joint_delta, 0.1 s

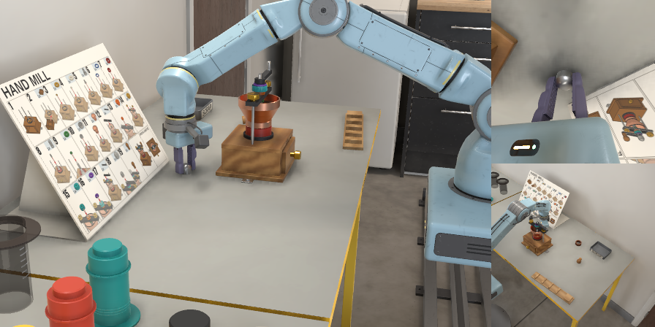R joints -1 60 15 65 -33 67 28, 710 93 776, 0 0 -100, 49 87 0, 23. Torso joints 428. Base. Camera 230 1432 1312, 23 -91 -35, -97 -25 2

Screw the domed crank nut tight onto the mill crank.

R498491498503497504496477 B500500500
